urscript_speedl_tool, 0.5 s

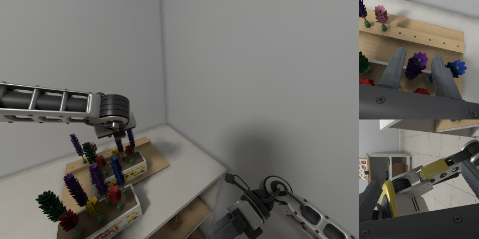R 84 406 141, -84 43 -33, 23 83 50, 110. L -242 245 388, -43 68 60, 81 -1 59, 36. Base. Camera 457, 0 44 90, 100 0 0

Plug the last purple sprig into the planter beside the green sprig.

speedl(in_tool([0.000, 0.000, 0.000, 0.00, 0.00, 0.00]), a=5) # right
rq_move(0) # right
speedl(in_tool([0.119, -0.072, -0.002, 0.01, -0.03, 0.01]), a=5) # left
rq_move(172) # left
set_base([0.000, 0.000, 0.000])
